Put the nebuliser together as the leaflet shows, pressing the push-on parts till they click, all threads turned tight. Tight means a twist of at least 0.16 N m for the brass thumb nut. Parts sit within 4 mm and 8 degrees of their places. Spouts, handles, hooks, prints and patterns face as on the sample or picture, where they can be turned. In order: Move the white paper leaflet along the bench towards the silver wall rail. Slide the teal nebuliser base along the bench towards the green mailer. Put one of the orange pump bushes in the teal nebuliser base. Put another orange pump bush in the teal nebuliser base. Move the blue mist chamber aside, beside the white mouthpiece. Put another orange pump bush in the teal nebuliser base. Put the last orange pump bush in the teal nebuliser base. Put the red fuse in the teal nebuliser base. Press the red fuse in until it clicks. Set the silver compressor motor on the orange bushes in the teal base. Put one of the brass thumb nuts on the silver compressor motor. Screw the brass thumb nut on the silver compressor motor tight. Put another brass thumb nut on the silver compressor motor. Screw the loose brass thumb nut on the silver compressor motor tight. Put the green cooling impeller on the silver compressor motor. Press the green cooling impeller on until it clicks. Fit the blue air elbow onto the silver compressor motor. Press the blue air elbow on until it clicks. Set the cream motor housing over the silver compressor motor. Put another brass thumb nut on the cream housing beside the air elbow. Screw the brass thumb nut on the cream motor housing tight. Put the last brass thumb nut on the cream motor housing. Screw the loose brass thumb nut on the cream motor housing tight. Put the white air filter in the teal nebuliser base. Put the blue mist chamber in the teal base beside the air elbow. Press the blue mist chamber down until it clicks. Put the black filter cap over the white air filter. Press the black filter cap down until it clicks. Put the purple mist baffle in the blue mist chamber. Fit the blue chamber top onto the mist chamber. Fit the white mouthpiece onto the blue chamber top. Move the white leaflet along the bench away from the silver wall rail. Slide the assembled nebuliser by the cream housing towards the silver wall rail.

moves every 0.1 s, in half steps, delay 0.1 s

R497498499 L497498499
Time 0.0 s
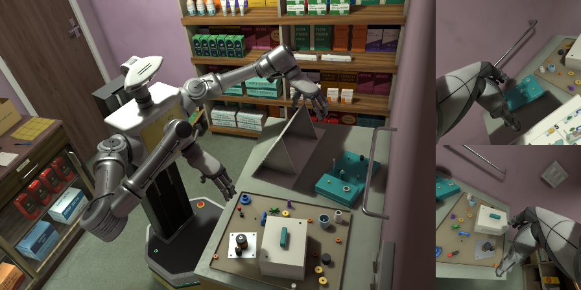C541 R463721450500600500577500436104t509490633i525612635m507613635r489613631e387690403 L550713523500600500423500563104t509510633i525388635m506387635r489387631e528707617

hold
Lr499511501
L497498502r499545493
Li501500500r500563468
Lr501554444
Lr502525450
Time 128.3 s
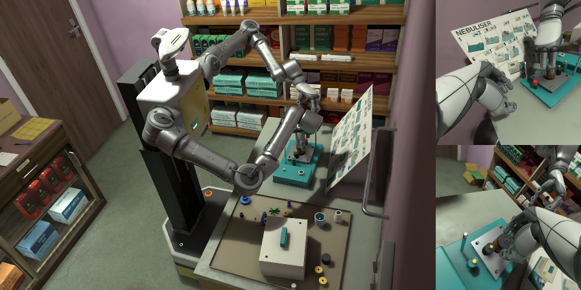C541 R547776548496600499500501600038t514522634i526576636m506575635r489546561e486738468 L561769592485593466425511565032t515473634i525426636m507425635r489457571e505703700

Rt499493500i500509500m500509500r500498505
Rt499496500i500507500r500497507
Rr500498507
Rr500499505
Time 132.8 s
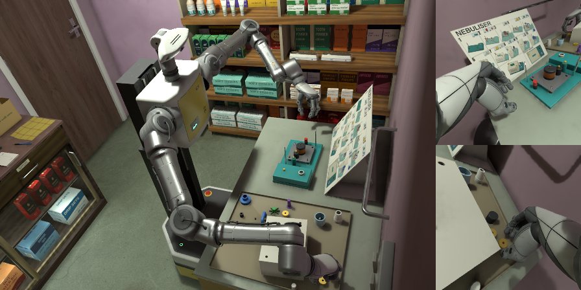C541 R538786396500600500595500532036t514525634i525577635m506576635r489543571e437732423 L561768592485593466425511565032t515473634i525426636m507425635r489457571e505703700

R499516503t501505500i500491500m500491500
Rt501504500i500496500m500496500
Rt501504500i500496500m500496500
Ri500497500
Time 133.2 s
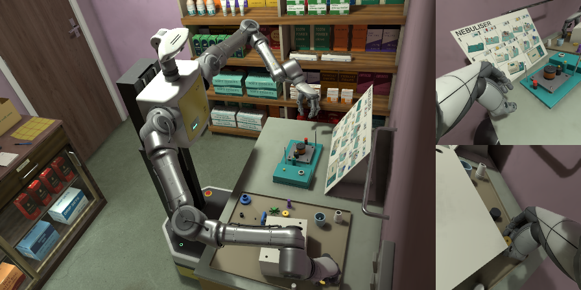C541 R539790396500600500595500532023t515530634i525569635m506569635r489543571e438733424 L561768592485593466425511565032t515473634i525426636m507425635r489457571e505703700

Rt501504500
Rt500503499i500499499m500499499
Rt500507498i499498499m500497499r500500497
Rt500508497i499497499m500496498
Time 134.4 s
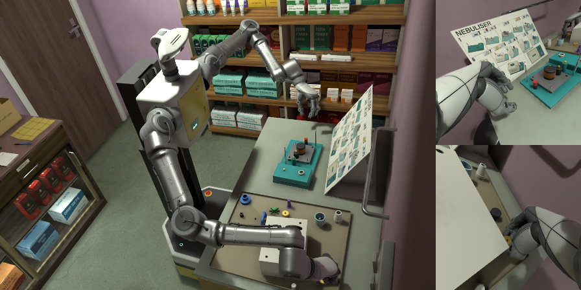C541 R538790396500600500595500532018t516533634i525568635m507567635r489544564e437734424 L561768592485593466425511565032t515473634i525426636m507425635r489457571e505703700

R498460507500498500500t500510497i500495498
R499440520t500510497r500501499
R498428535500496500500t500510497m500495498r500501499
R498424558500492500500t500510497i499495499
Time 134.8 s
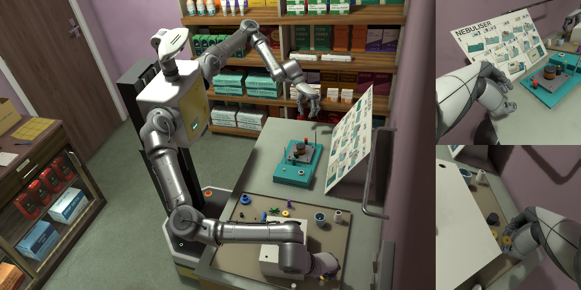C541 R539784398500600500595500533018t516534634i526568635m507567635r489545561e436731423 L561768592485593466425511565032t515473634i525426636m507425635r489457571e505703700

R500426579500490500500t500511497
R501434594501488502500t500511497
R501444600503488501500t500511497
R501454606502486499500t500511497
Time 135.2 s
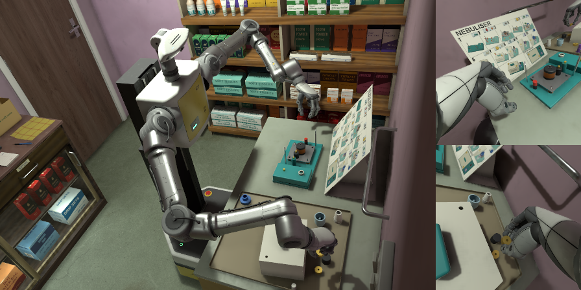C541 R539769412500600499592500538018t516534634i526568635m507567635r489546560e432727420 L561768592485593466425511565032t515473634i525426636m507425635r489457571e505703700

R500460609502486499500t500511497e508492499
R501466611502486499500t500511497
R501468613503486501500t500511497
R500474615503486501500t500511497
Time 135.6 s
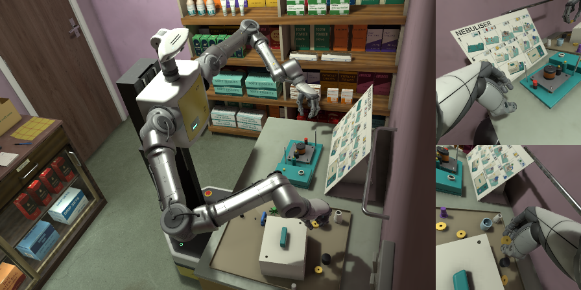C541 R539761434500600499588500547018t516534634i526568635m507567635r489546560e432725420 L561768592485593466425511565032t515473634i525426636m507425635r489457571e505703700

R502476614502486499500t500511497
R501482613502486499500t500511497
R500484615500486500500t500511497
R499486613500486500500t500511497m499494498
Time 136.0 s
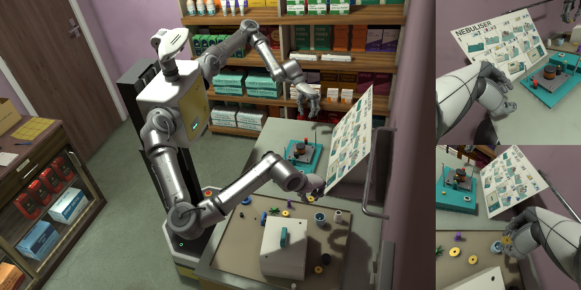C541 R540757454500600499584500554018t516534634i526568635m507567635r489546560e437727422 L561768592485593466425511565032t515473634i525426636m507425635r489457571e505703700

R500488615502484499500t500511497
R500492615503484501500t500511497
R500494615503486501500t500511497i499494498
R500496615500486500500t500511497
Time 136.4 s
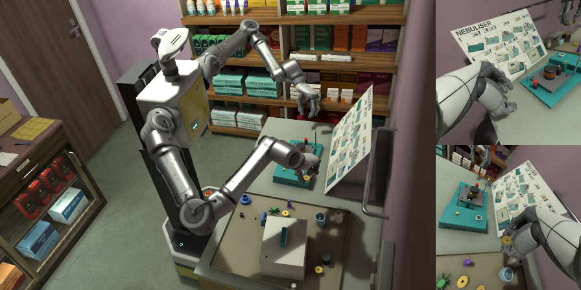C541 R540754481500600500577500564018t516534634i526568635m506567635r489546560e447729426 L561768592485593466425511565032t515473634i525426636m507425635r489457571e505703700

R499500613500486500500t500511497
R499502613502486499500t500511497
R499506613502486499500t500511497
R499508613502486499500t500511497
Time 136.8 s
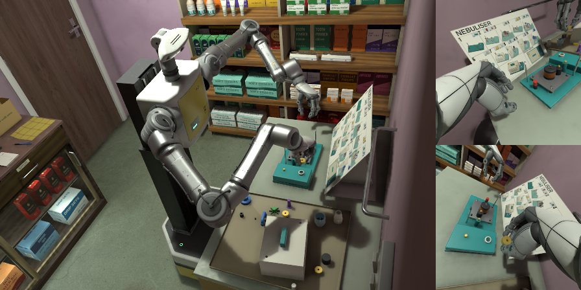C541 R541754501499600499571501570017t516534634i525567635m506566635r489546560e459732434 L561768592485593466425511565032t515473634i525426636m507425635r489457571e505703700

R499512613500486500500t500511497
R501514611500486500500t500511497
R499520611501486497500t500511497
R500526609501486497500t499511497
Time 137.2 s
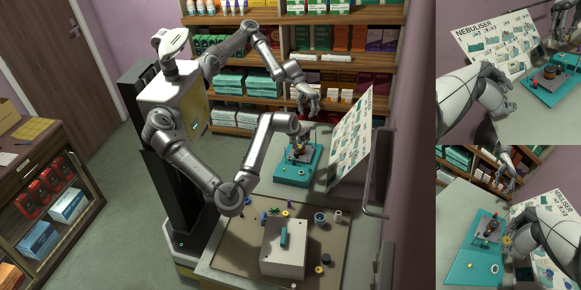C541 R541757528499600499563501578017t516534634i525567635m506566635r489546560e472735446 L561769592485593466425511565032t515473634i525426636m507425635r489457571e505703700

R499532607502486499500t499511497
R499542601502488499500t499511497
R498550592502488499500t499511497
R497558573501490497500t499511497
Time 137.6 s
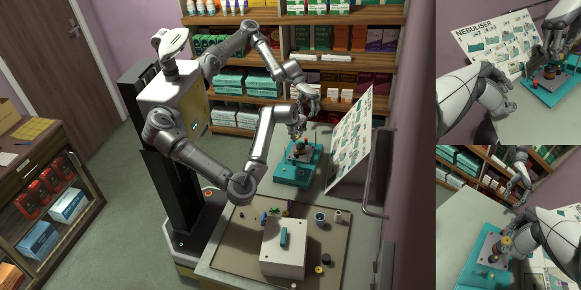C541 R542764550499600499555501583017t516534634i525567635m506566635r489546560e481740460 L561769592485593466425511565032t515473634i525426636m507425635r489457571e505703699

R498560552501494497500t499511497
R497554527t499511497
R498542511502498499500t499511497
R498524501t499511497
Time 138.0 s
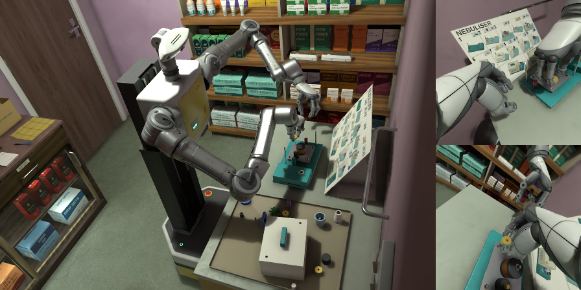C541 R542775562500600500551500586017t516534634i525567635m506566635r489546560e482746469 L561769592485593466425511565032t515473634i525426636m507425635r489457571e505703699

R497508499500500500500t499511497
Rt499511497
Rt499511497
Rt499511497
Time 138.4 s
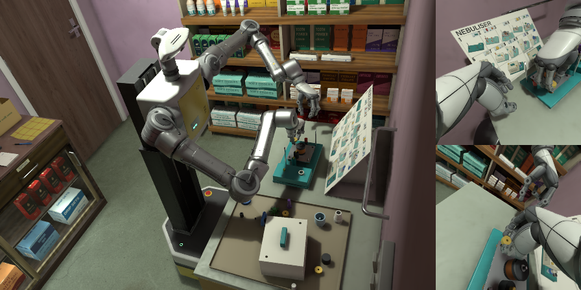C541 R542780562500600500551500586017t516534634i525567635m506566635r489546560e482748470 L561768592485593466425511565032t515473634i525426636m507425635r489457571e505703699

Rt499511497
Rt499511497
R499498496t499511497
Rt498511497
Rt498511497
Rt498511497
Rt498511497
Rt498511497
R497502497t498511497
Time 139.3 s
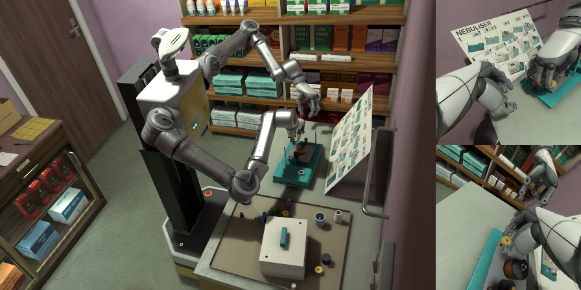C541 R542780562500600500551500586017t516533634i525567635m506566635r489546560e481748470 L561768592485593466425511565032t515473634i525426636m507425635r489457571e505703699

R496506495t498511497i499495499
R497508497t498511497
R497508499t498511497
R497508499t498511497m501495498
